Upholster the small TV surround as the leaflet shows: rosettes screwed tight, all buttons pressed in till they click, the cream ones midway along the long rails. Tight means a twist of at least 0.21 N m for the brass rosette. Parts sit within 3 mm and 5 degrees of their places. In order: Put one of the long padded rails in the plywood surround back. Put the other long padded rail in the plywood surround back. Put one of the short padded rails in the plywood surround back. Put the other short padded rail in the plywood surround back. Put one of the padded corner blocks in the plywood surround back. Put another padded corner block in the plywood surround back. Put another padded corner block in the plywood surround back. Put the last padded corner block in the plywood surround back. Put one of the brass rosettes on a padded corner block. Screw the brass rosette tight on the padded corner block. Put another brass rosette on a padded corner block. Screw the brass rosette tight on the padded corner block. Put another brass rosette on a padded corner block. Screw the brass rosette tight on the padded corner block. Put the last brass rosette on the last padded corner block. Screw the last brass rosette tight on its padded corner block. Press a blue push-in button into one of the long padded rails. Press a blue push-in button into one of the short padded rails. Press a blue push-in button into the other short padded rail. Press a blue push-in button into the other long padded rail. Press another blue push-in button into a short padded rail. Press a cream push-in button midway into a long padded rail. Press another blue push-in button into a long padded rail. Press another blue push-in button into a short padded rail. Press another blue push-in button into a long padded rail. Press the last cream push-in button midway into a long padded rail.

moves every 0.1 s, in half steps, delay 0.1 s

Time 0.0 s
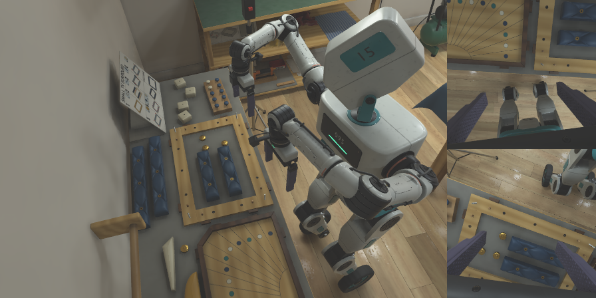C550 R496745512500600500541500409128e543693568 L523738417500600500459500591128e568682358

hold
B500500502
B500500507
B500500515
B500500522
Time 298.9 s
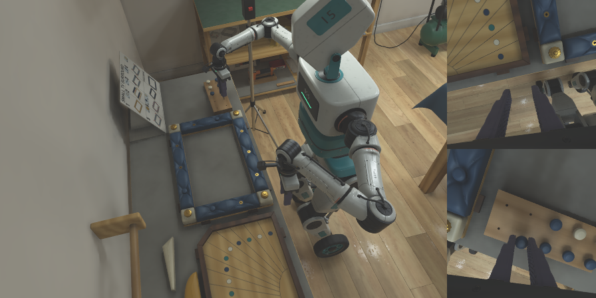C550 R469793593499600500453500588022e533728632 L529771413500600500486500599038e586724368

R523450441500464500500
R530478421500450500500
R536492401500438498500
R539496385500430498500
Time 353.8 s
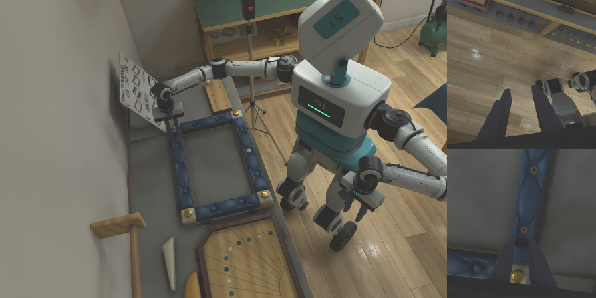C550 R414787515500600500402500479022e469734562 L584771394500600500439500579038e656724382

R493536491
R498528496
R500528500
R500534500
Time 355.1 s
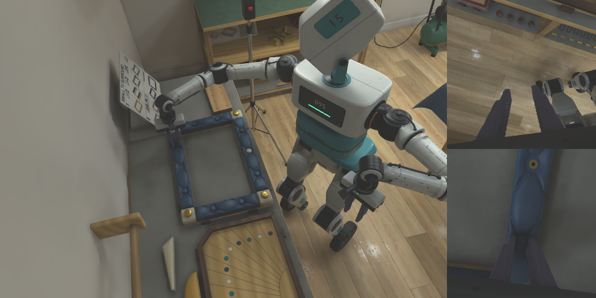C550 R412802513499600500402499479022e470738562 L585771394500600500439500579038e656724382

R500496502
hold
hold
R500496500500500500516
hold
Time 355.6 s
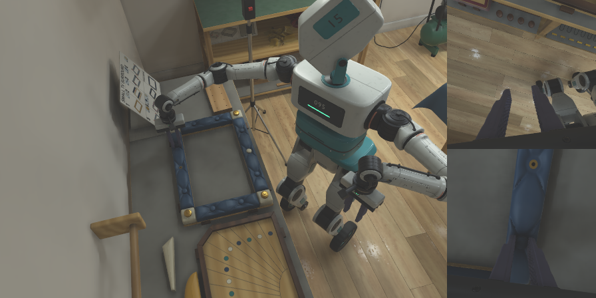C550 R412802513500600500402500479022e470738562 L584771394500600500439500579038e656724382

hold
hold
hold
hold
R500470500
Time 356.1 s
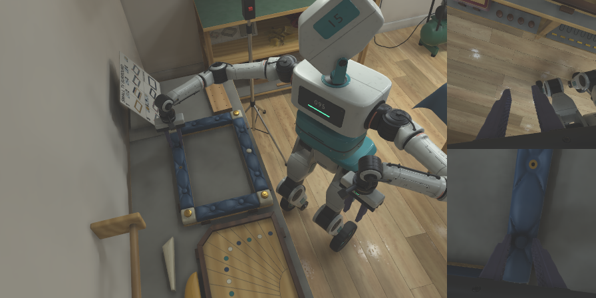C550 R412802513500600500402500479038e470738562 L584771394500600500439500579038e656724382

R503440508
R511442541
R523462580
R531476604
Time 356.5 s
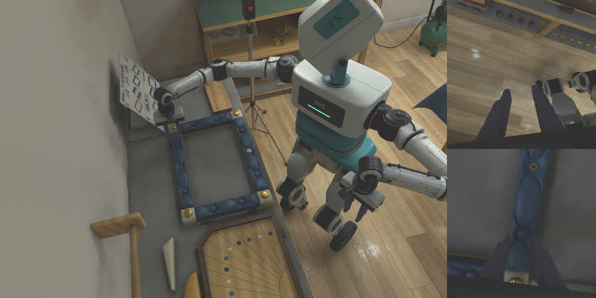C550 R414792519499600500402499479038e472734571 L584771394500600500439500579038e656724382

R533484612
R534488614
R534488616
R534490616
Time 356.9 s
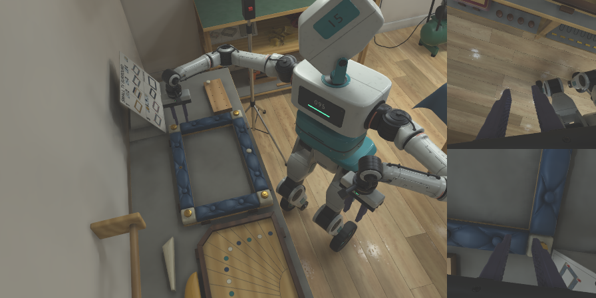C550 R420788541499600499402499479038e480730587 L584771394500600500439500579038e656724382

R534494614
R534496614
R534498616
R534502616e566468545
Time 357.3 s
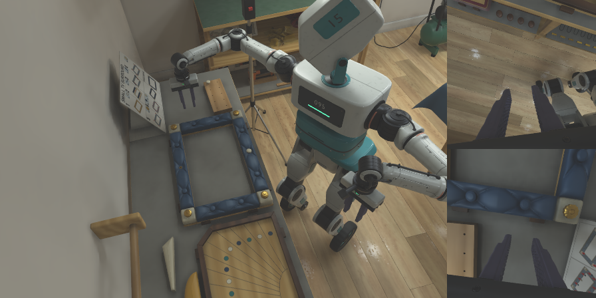C550 R429787569499600499402499479038e498719605 L584771394500600500439500579038e656724382

R534504616e561476537
R534506616e555478530
R534510616e550480524
R534512614502500500500e548486520
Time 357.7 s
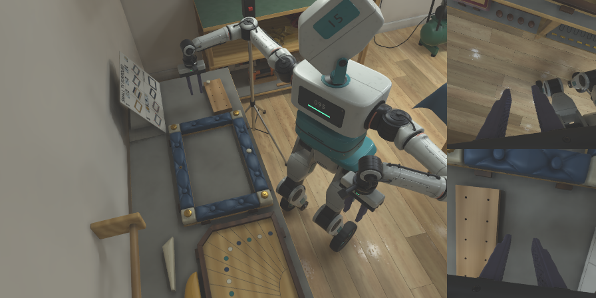C550 R437788595500600499402500479038e511714612 L584771394500600500439500579038e656724382

R534512614
R533514612
R531518604
R520530575
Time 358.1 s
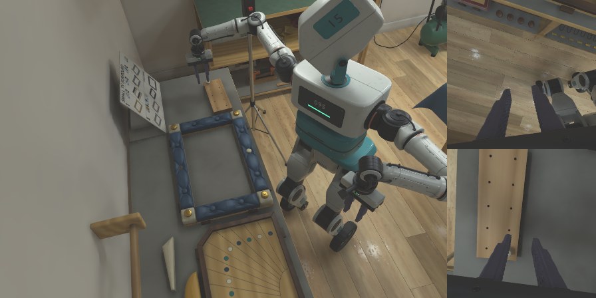C550 R444791620500600499402500478038e519712615 L584771394500600500439500579038e656724382

R511538541
R503528516
R500510504
hold
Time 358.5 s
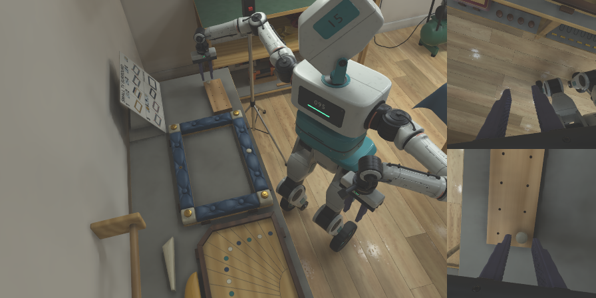C550 R446797628500600500402500478038e519713615 L584771394500600500439500579038e656724382

hold
R500512498
R500524498
R500526498
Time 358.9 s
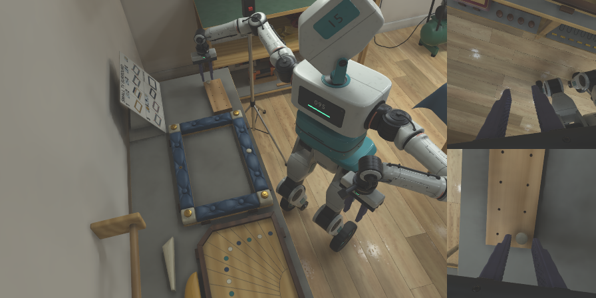C550 R446800628500600500402500478038e518714615 L584771394500600500439500579038e656724382

R500520500
hold
hold
R500500500500500500462
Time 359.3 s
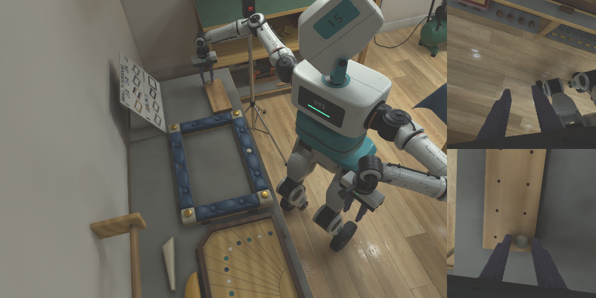C550 R446802628500600500402500478038e518714615 L584771394500600500439500579038e656724382

hold
hold
hold
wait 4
R500468500e510500503
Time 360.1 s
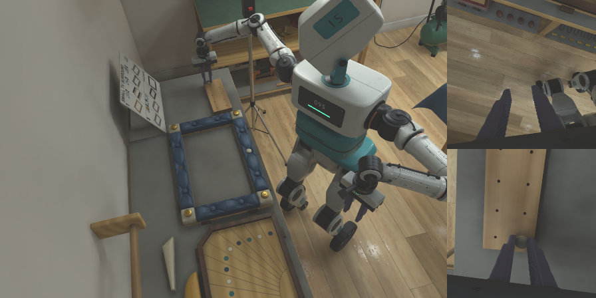C550 R446802628500600500402500478022e518714615 L584771394500600500439500579038e656724382

R500436496
R498418480
R494420456
R486446423
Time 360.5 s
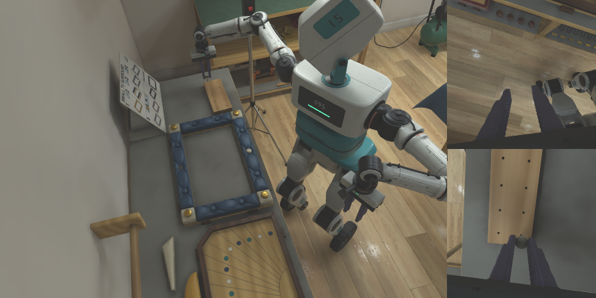C550 R446788625499600500402499479022e520711615 L584771394500600500439500579038e656724382

R481476395
R478490379500500498500e471506490
R478492377e461514487
R478492377e454516484
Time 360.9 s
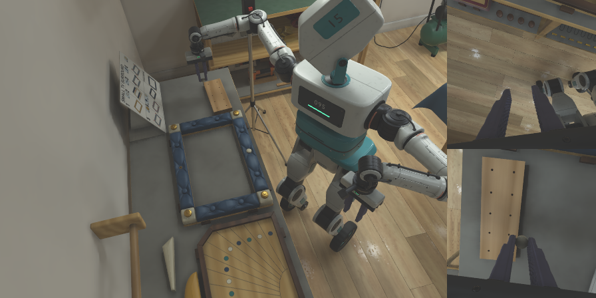C550 R442782601500600501402500479022e514711613 L584771394500600500439500579038e656724382

R480494379
R478496379
R478500377
R478502377
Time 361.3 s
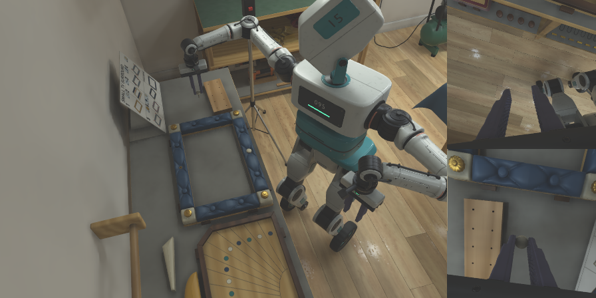C550 R437781575500600501402501479022e502716607 L584771394500600500439500579038e656724382

R478502379
R478504379
R478506379
R478506379
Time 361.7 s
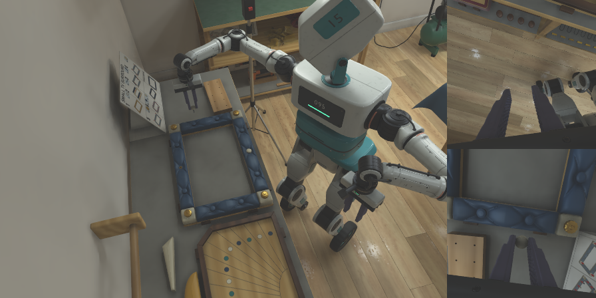C550 R432782548501600500402501479022e486727594 L584771394500600500439500579038e656724382

R478506379
R478508377e444530404
R478510379
R478510379
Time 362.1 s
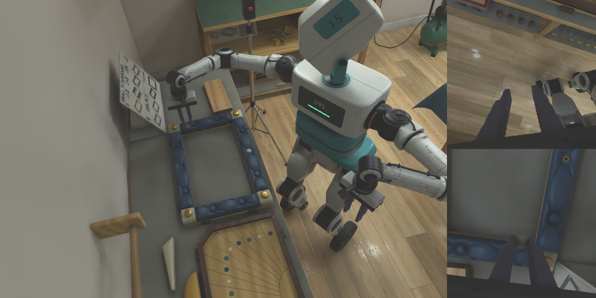C550 R428783524501600501402501479022e475733578 L584771394500600500439500579038e656724382

R480512379
R478512381
R479512389
R482510409
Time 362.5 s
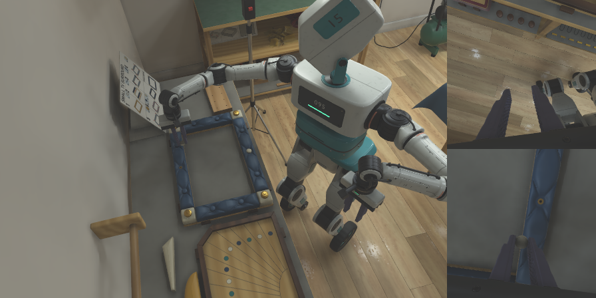C550 R422786494501600501402501479022e467736548 L584771394500600500439501579038e656724382

R487508435
R491504465
hold
hold
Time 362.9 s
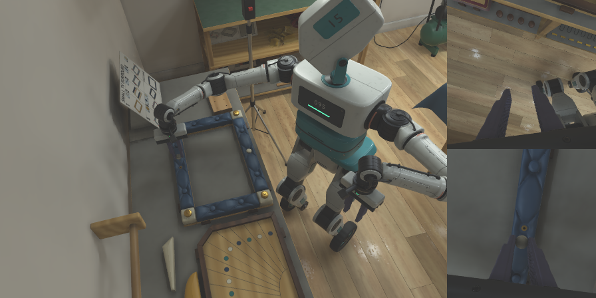C550 R420787482500600501402500479022e467735538 L584771394500600500439500579038e656724382

hold
R499518492
R499536484
R499536488
